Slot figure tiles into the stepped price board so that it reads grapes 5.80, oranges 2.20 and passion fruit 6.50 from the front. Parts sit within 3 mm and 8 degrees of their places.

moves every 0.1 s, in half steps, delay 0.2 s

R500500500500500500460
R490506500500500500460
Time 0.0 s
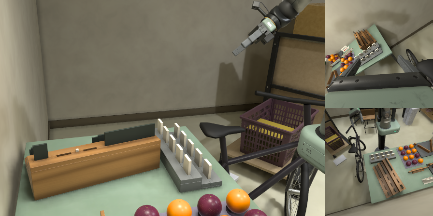C522 R570553524425559472499542591110e634465470

R473518499500500500460
R449530494499502502460
R428540485496506502460
R417546477493512502483
R413546469490520503500
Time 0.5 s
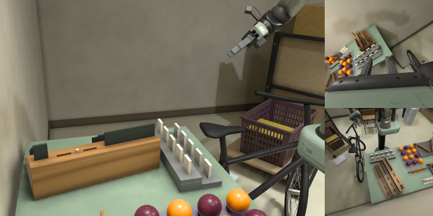C522 R561558523424559472500543590028e632465473

R412544463489524501500
R413544456488526499500
R418542455490530493500
R427540457493532487500
R438538460493532482500
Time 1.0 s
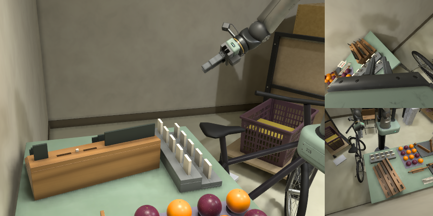C522 R537570513419557482518552584021e624468479

R447534464496530479500
R456528469499528479500
R465524473501528478500
R470522477503528477500
R473520476504526475500
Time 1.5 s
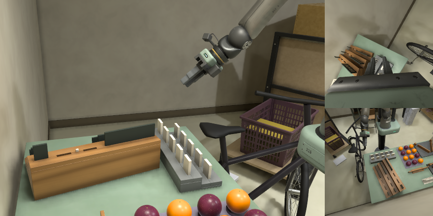C522 R522580503429570502550548572021e616469476

R477520480504526475500
R481518483504526475500
R482516484507526475500
R484516485507526475500
R485514483507526475500
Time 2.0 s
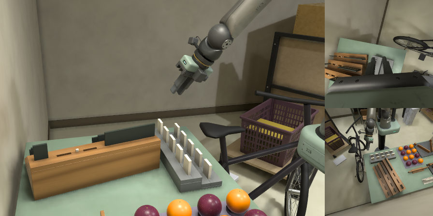C522 R515585497450584521576531557021e607471472

R487514485507526475500
R482518481508524476500
R477522477508524476500
R472528471506518482500
R465536463505510491500
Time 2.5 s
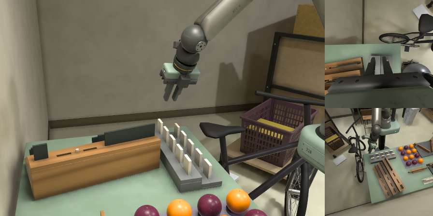C522 R510590492478591536593507537021e593476470

R470536470502504497500
R482534484
R494522495
R497508498
R500502500
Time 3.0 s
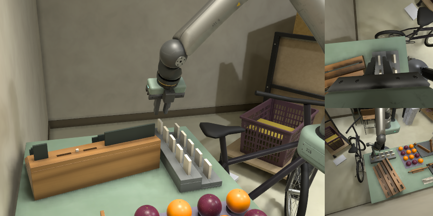C522 R504599485488591539595500531021e579486468

hold
hold
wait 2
R502512501
R503526502
R503536500
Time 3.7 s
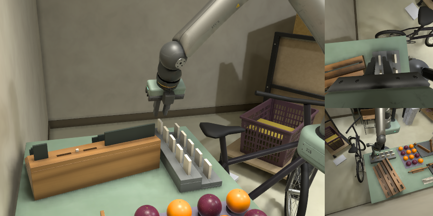C522 R503600485487591539595500531021e578486468

R501540498
R500534500
R500524500
R501512498
R500504500
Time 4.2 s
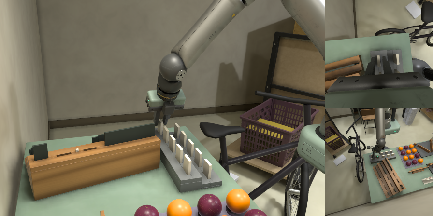C522 R504609485487591539595500531021e574490467

hold
hold
R500500500500500500480
hold
hold
hold
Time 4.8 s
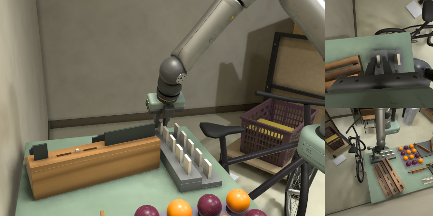C522 R504610485487591539595500531013e573491467

hold
hold
R500480500
R496460499500498500500
R484454495500490500500
R469458491500480500500
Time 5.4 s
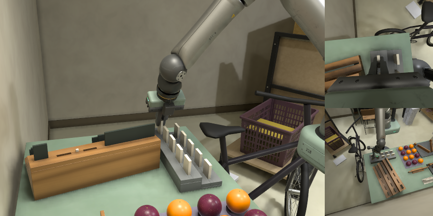C522 R504607485487591539595500531007e574490467

R465470490500472500500
R465480490500468500500
R464486488500466500500
R463488489500464500500
R463492489499464502500
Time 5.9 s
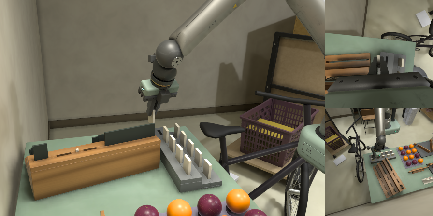C522 R495598482478591535585500552007e577487469

R461494488499466502500
R458494486500466500500
R457494484500464500500
R457496484500464500500
R457498484500464500500
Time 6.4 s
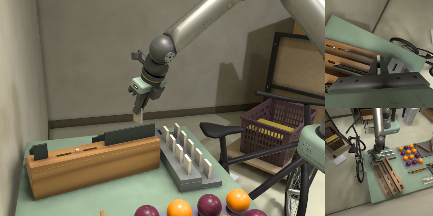C522 R484596479468591526563500578007e576490474

R455500483499464502500
R454500485499466502500
R455502483500466500500
R455504483500464500500
R455504483499464502500
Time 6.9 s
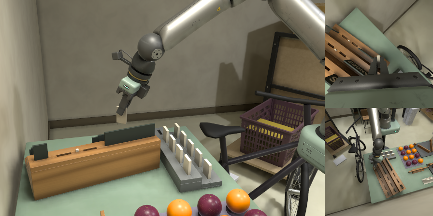C522 R472596474461591513533500595007e572496481

R458504483499464502500
R459506481500464500500
R459508484500466500500
R461510482500466500500
R463510482502464501500
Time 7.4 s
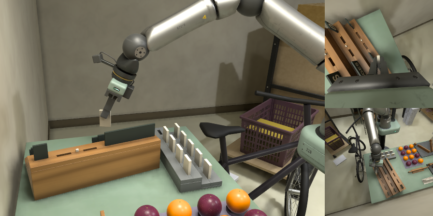C522 R460597469459591499498500600007e566508489

R465512483500464503500
R467514484499464502500
R468518483500466500500
R469520481500468500500
R474522485500478500500
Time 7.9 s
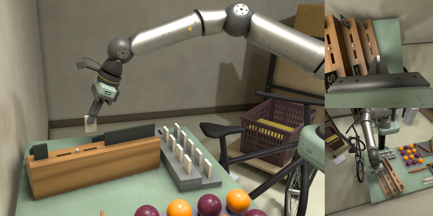C522 R450601464461591485465500593007e559524493

R480522490500490500500
R490512493
hold
R500500500
hold
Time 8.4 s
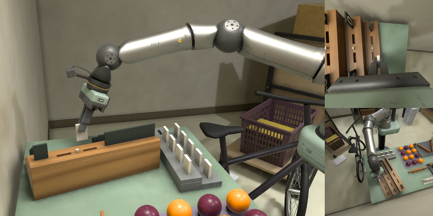C522 R444605461464591480452500588007e553536489

hold
hold
hold
R498502486500498500500
R496506472
R497514468
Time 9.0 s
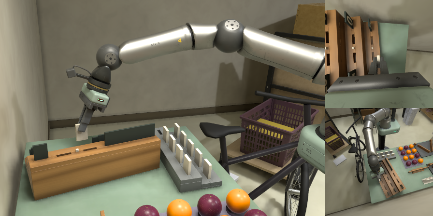C522 R444605461464591480452500588007e553536489

R498520473
R497522480
R499522489
R500520497
R500518500
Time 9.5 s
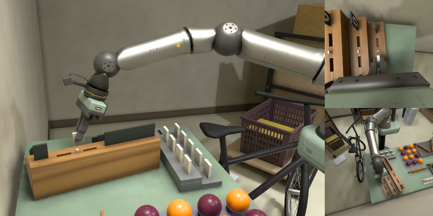C522 R444610454464591480451500587007e551538485

R500518500
R498520499
hold
hold
R498504499500500500513
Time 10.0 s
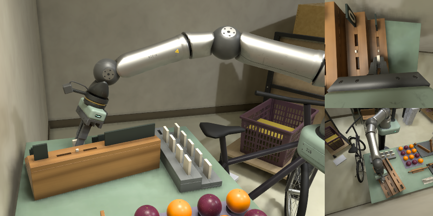C522 R444615453464591480451500587007e550540485

hold
hold
R500498500
hold
hold
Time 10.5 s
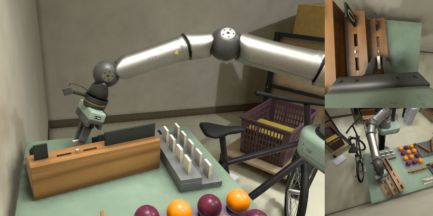C522 R443616453464591480451500587020e550541484

hold
R503480502
R509458505499502502500
R520442503500508503500
R527440501502516501500
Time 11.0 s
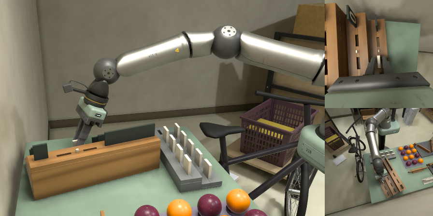C522 R444612453464591480451500587020e551540485

R531448499502524504500
R532460497502532504500
R534468498502536504500
R534472498502536507500
R538476496502536507500
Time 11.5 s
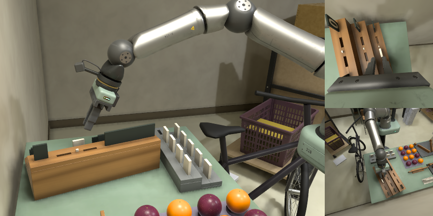C522 R452598453457590490472497596020e558520487

R541478496502536504500
R542478494502536504500
R545480494502536507500
R548482494504536505500
R549484492504536505500
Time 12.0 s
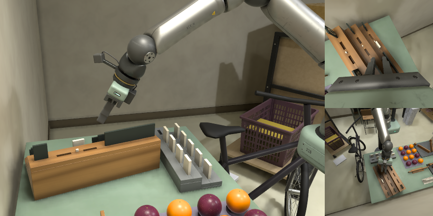C522 R463592452451587508506495600020e567501477

R549488492504536505500
R552490492502536504500
R553492493501536506500
R554492491502536507500
R553494490504536505500
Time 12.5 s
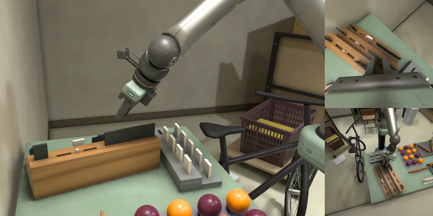C522 R477588451452584526540494591020e575488462

R553498490504536505500
R553500490502538504500
R553502490502536504500
R549502492504536505500
R549504492504536505500
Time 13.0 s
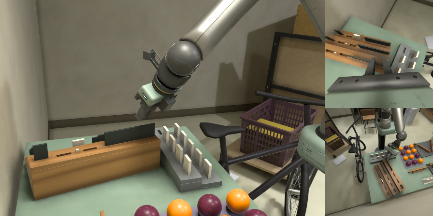C522 R492587448460581544569495572020e580483452

R547508491502536504500
R547510491501536506500
R551516489502534507500
R555522487504532505500
R553534487502522501500
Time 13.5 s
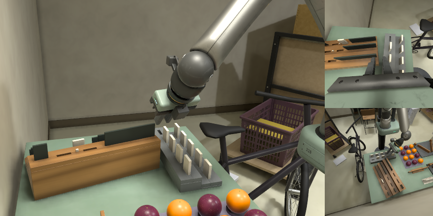C522 R506589446473578557590499544020e581483445

R546546490500510500500
R529544492
R511534496
R501518498
hold
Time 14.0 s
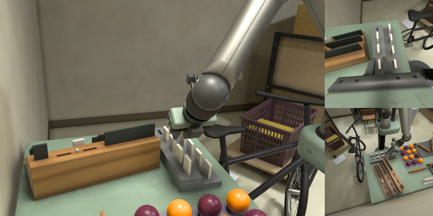C522 R517599443480576561595500531020e579485440

R500500500
hold
R500502500
R500512500
R500524500
R500534500
R500538500
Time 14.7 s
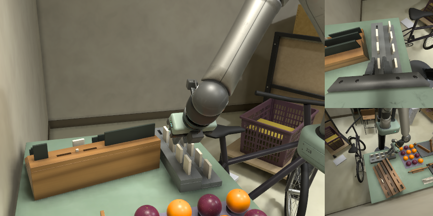C522 R518602443480577561595500531020e577487439

R500532500
R500522500
hold
hold
hold
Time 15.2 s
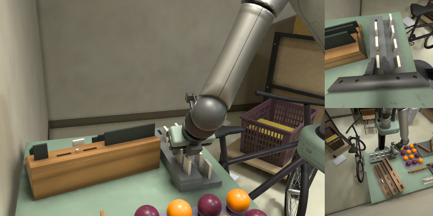C522 R518610443480576561595500531020e573492437

R500500500500500500480
hold
hold
hold
hold
hold
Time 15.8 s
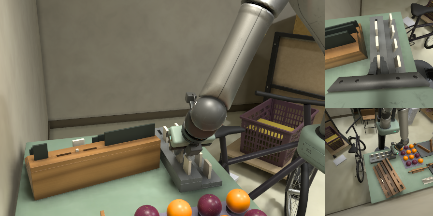C522 R518610443480576561595500531007e573492437

R501480498
R500456500
R497430500
R490416503500498500500
R475418506500488500500
R458430508500478500500
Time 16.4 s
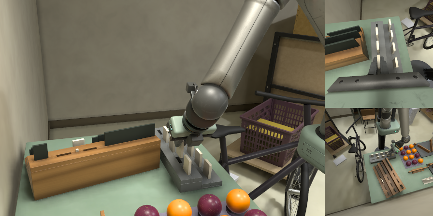C522 R517601443480577561595500531007e578487438

R450448509502470501500
R447462510502466501500
R447472510500464500500
R444476510500464500500
R440478509500462500500
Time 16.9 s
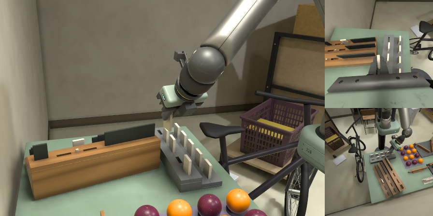C522 R506584445467576555586500551007e586479444

R436482508500462500500e495502529
R433486512499464502500
R430490512499464502500
R431494510500464500500
R429496511500464500500
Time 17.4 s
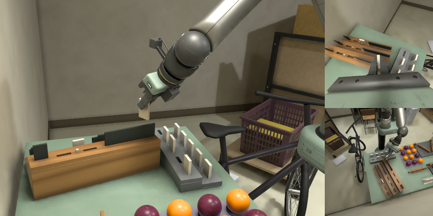C522 R489578448450577540562500578007e586479451

R429502511499462502500
R429504511499462502500
R430508509500464500500
R430514509500464500500
R431518510499462502500
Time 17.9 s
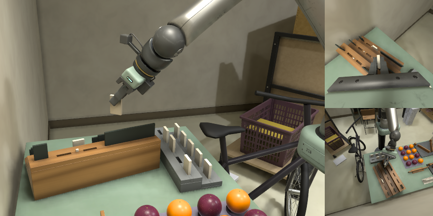C522 R469578451439577520531500595007e579485460

R436520508499462502500
R438524508500464500500
R440530507500464500500
R445534506499462502500
R449538504499462502500
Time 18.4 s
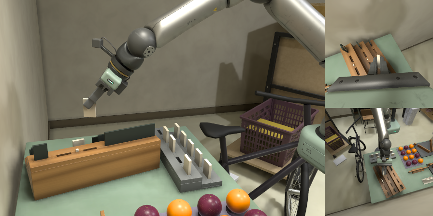C522 R451583453436577498496500600007e567501478

R453542502500464500500
R458546503500464500500
R465554503499468502500
R470560502499476502500
R480550497502486501500
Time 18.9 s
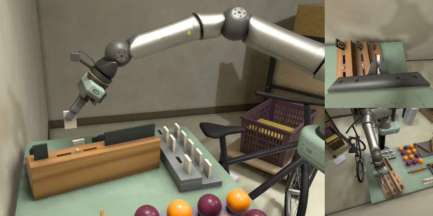C522 R437594454441577475462500592007e556530492

R488534499
R496518499
R500506500500500500500
hold
R500498500
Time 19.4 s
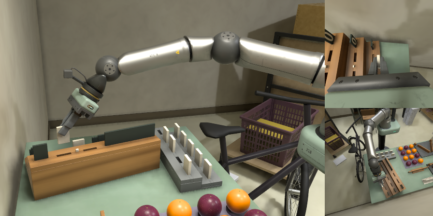C522 R432606454444576469451500587007e552545491

hold
hold
hold
R493504482
R488508466
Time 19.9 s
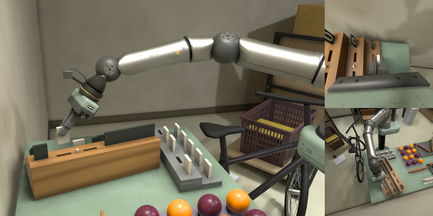C522 R432605454444576468451500587007e552545491

R486514462
R487518467
R490522477
R495522486
R498520496
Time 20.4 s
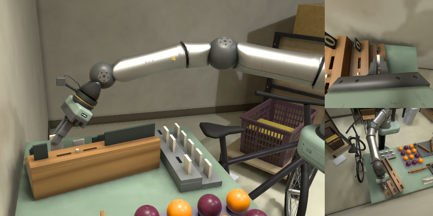C522 R429609446444577468451500587007e549548484

R500518500
R500516500
R498518499
hold
R498504499
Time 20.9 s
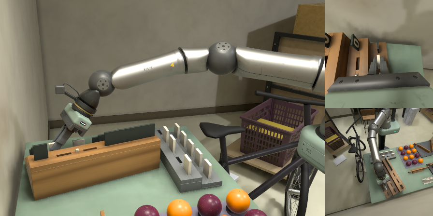C522 R428614445444577469451500587007e548552482

hold
hold
R498502499500500500513
hold
hold
hold
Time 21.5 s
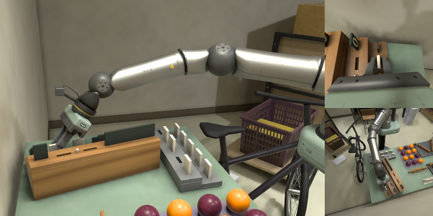C522 R428615445444577469451500587020e548552482

hold
hold
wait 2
R511482506
R524466511
R538458516498508499500
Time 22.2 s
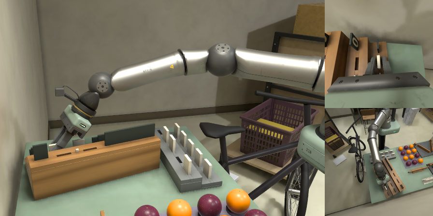C522 R428615445444577469451500587020e548553482

R547462518498518493500
R547468518497526490500
R541478516496532489500
R537486514496534489500
R537486514496534489500
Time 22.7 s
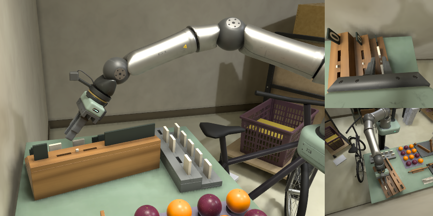C522 R439605450443579476466504594020e554534491

R539484515496534489500
R542484517496536489500e519434469
R543486516496536489500e520438467
R546486513496534489500e520446470
R549488515497534488500
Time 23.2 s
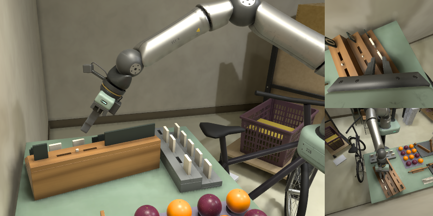C522 R451601454446583492500510600020e560515485

R549488515497534488500
R549490515496534489500
R549490515496534489500
R552490515497536488500
R552490515497536488500
